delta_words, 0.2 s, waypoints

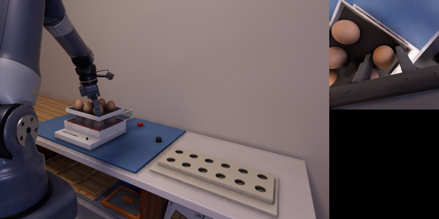R -264 281 847, 20 98 8, 37 0 -93, 49. Base. Camera 426, 2 29 96, 100 -6 0

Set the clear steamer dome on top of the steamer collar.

R up 1 tipaway 0 open 6 B500500500
